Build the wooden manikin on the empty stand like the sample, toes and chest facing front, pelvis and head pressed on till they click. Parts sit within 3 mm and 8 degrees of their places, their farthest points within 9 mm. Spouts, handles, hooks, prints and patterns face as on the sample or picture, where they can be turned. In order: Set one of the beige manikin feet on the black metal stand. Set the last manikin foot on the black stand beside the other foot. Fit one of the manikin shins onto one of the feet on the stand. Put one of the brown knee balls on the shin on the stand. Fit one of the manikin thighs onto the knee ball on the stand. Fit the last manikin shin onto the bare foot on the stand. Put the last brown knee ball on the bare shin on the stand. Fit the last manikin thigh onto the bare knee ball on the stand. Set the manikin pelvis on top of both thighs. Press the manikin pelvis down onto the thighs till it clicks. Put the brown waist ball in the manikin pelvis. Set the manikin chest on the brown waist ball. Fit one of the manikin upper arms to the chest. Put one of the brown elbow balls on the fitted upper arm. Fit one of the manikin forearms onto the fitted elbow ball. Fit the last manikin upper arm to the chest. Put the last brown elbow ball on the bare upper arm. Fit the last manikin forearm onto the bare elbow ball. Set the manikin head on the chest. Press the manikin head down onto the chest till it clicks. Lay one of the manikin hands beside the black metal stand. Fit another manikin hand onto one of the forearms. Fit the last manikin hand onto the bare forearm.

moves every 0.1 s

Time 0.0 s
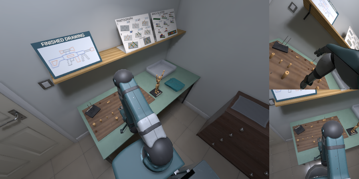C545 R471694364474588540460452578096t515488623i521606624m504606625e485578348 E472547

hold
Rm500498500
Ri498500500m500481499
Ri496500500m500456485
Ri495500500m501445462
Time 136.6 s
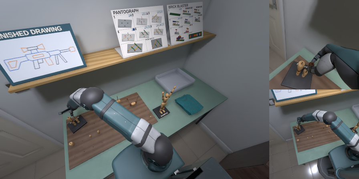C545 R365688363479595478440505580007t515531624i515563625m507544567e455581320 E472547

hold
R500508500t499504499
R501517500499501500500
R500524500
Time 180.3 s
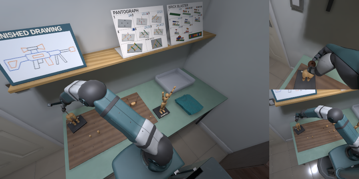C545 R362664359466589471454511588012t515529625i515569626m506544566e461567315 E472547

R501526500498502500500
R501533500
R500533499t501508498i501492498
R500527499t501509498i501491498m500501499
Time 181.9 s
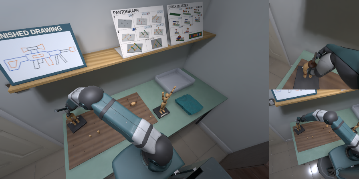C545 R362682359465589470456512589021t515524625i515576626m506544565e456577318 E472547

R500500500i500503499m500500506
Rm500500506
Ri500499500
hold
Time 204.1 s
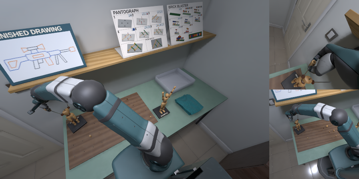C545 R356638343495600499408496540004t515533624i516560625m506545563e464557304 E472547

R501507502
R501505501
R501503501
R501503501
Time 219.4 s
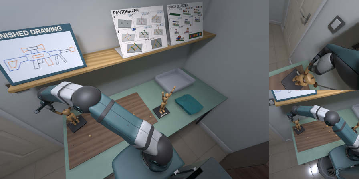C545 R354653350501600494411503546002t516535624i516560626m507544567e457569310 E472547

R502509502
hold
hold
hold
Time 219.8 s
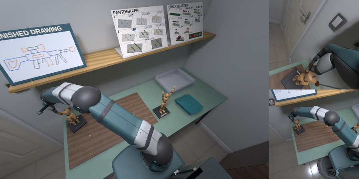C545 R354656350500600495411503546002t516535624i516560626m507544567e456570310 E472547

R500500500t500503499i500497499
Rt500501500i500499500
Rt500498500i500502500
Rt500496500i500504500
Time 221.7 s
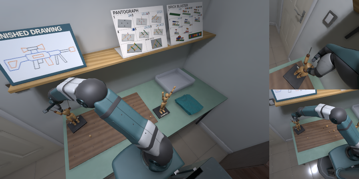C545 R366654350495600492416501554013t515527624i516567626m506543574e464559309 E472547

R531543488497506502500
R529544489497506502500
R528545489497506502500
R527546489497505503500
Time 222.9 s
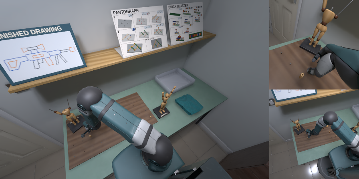C545 R401712336480596482431500573013t515527624i516567626m506543574e455577316 E472547

R518530493498503502500
R512519496499502501500
R505508498
hold
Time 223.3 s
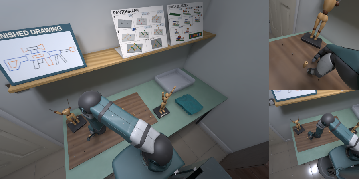C545 R406720334478596481434500575013t515527624i516567626m506543574e452584318 E472547

hold
hold
R496505497500499500500
R492510493500498501500
R491512492500498500500
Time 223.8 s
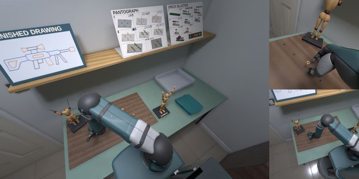C545 R405723332478596481433500574013t515527624i516567626m506543574e451587317 E472547

R493510493500498500500
R496506496
hold
hold
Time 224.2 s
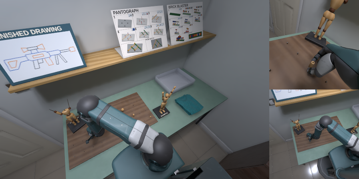C545 R403725330478596480431500573013t515527624i516567626m506543574e449589316 E472547

hold
Rt500504500i500494500
hold
Rt500504500i500494500
Rt500504500i500493500
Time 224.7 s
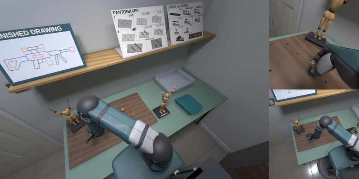C545 R403725330478596480431500573006t515531624i516561626m506543574e449589316 E472547

Rt500504500i500494500
Rt500504500i501493499
Rt500501500i500496499
Rt500505498i501493497m500500499
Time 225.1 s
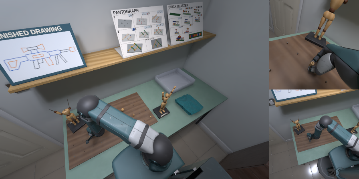C545 R403725330478596480431500573003t515532625i516558626m506543574e449589316 E472547

Rt501509497i502489496m500500497
Rt501510497i502489496
R500495500m500500497
R500485500m500500497
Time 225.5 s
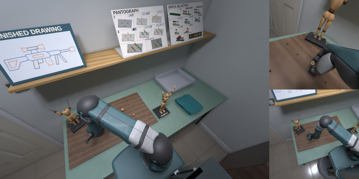C545 R403724330478596480431500573002t515533624i516556625m506544571e450589316 E472547

R497474500500499500500m500500497
R492467502501498499500m500500497
R484462504501497498500
R478457505502495497500t502510497m500500497
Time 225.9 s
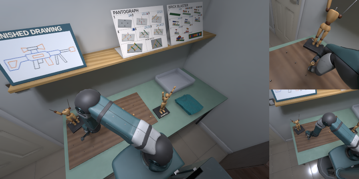C545 R398709332481596481429500571002t515533624i516556625m506544567e454577314 E472547

R474453506502494497500
R473452506502494496500m500500497
R473452507502494496500
R474452507502494497500
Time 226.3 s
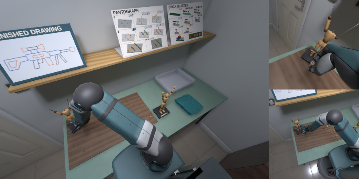C545 R387689335488598483423501564002t515533624i516556625m507544564e460564309 E472547

R474452507502495497500m500501498
R473452506502494497500
R473452506503494497500
R473452507503494497500
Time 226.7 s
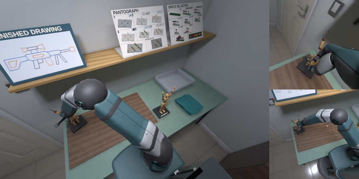C545 R376668338493599486418503557002t515533624i516556625m507545563e465557306 E472547

R473452507502495497500
R473452506502495498500
R473453506502494498500
R472454507503494497500
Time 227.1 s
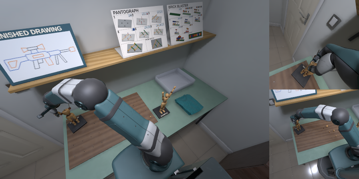C545 R364648341499599489414504551002t515533624i516556625m507545563e465556305 E472547

R471456508502494497500
R470458508502494497500
R471467507502494497500
R473479507502494497500
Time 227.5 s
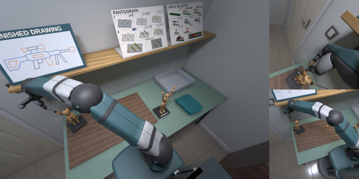C545 R354633343504600492411507544002t515533624i516556625m507545563e460563306 E472547

R480490505502496498500
R490496502501498500500
hold
hold
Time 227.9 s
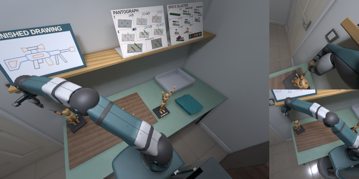C545 R349631345506600494409508541002t515533624i516556625m507545563e455569307 E472547

hold
R501506502
R503512503500500499500
R503515504
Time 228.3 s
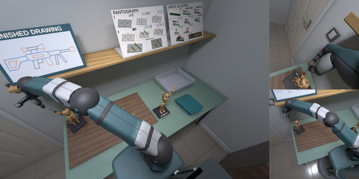C545 R349634345507600494409509541002t515533624i516556625m507545563e456569308 E472547

R503516504500499499500
R503514503
R503511503500500499500
R502508503
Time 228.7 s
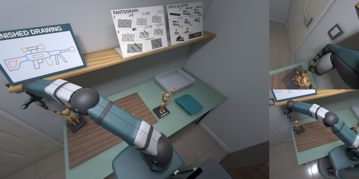C545 R350639347508600494409510540002t515533624i516556625m507545563e455571308 E472547

R501506502
R501505501
R501503501
R501503501
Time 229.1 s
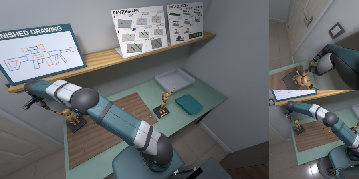C545 R351641347508600494409510540002t515533624i516556625m507545563e455571309 E472547

R501503501
R501503501
hold
hold
hold
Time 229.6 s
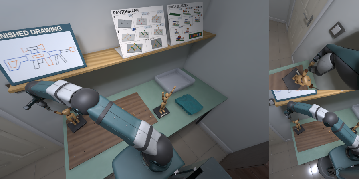C545 R351642348508600494409510540002t515533624i516556625m507545563e455571309 E472547

R502509502
R504519504500501500500
R504522504
R503518504
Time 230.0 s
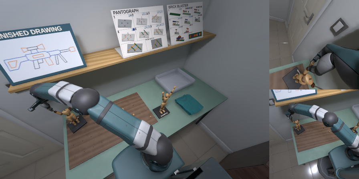C545 R352648349508599494409510541002t515533624i516556625m507545563e455572310 E472547

R502511502
hold
hold
hold
Rt501505499i501495499
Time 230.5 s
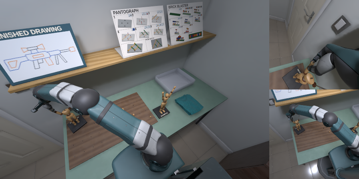C545 R352651349508600494409510541002t515533624i516556625m507545563e454573310 E472547

Rt501500500i500499500
Rt500498500i500502500
Rt500496500i500504499
Rt499491500i499512499m500500502
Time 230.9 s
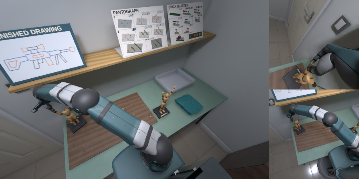C545 R352651349508600494409510541006t516531624i516559626m507545563e454573310 E472547

Rm500497504
Rt500496500i499507500m500499507
Rm500500506
Rm500500506
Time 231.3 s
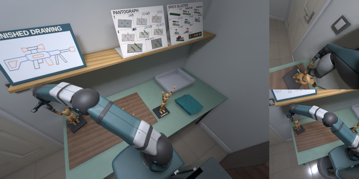C545 R352651349508600494409510541017t515524624i515569625m507543569e454573310 E472547

Rt500501500m500500505
Rm500500502
Rm500501502
R505499503500501500500
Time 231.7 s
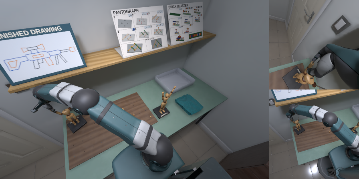C545 R352651349508600494409510541016t515525624i515569625m507543573e454573310 E472547

R513499509500502500500
R521498513500503500500
R525496516500504500500
R530493515499506501500
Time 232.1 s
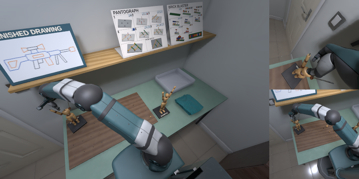C545 R360650354508600494411510545016t515525624i515569625m507544574e459567311 E472547

R537488512499508502500
R544482510498509502500
R549479509498510503500
R551479509498511503500
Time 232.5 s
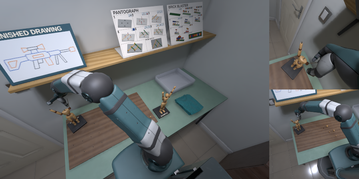C545 R377644358503600491418507556016t515525624i515569625m507544574e471553310 E472547

R551479510498512503500
R550478510498512503500
R551478510498512503500
R552479510498512503500
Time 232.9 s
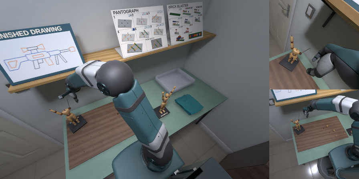C545 R398635362495599489428504570016t515525624i515569625m507544574e488540305 E472547

R552481511498513503500
R553485511498514503500
R554491511498515504500
R554500511498515504500
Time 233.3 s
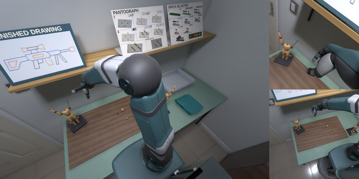C545 R420629365486598488444502583016t515525624i515569625m507544574e503533299 E472547

R554510511499515503500
R551520511499514503500
R547529510499514503500
R543536509499513503500
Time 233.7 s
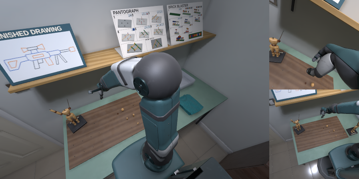C545 R441636369478597490462501593016t515525624i515569625m507544574e510531296 E472547

R539541508500512503500
R536543507500511503500
R534544507500511502500
R534544507500511502500
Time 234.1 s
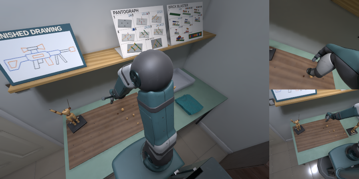C545 R454652371473596493477500597016t515525624i515569625m507544574e508533304 E472547

R534545506500511502500
R534545506500511503500
R534544506500511503500
R534544506500511503500
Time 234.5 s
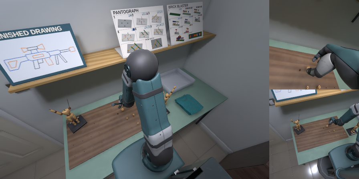C545 R469673374468595498495500600016t515525624i515569625m507544574e503541321 E472547

R534544506500512503500
R534545505501512503500
R534544505501512503500
R534544505501512502500
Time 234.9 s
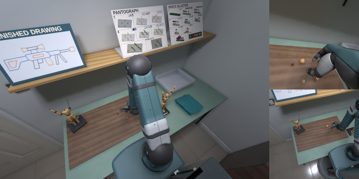C545 R482692376463593505512500599016t515525624i515569625m507544574e503556340 E472547

R534544506501512502500
R533544505501512502500
R532542505501512502500
R528536504501510502500
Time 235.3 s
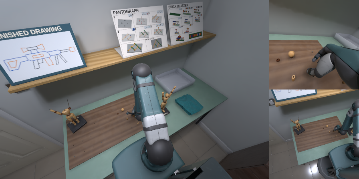C546 R495711379461591512529500596016t515525624i515569625m507544574e508577356 E472547

R523529503501508502500
R515518501500506501500
R508508500
hold
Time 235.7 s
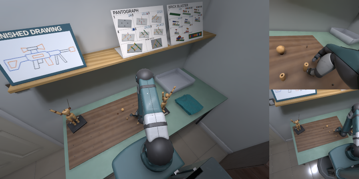C545 R502719379460591515537500593016t515525624i515569625m507544574e512586361 E472547

hold
hold
hold
R494505500500498500500
R489510500501497500500
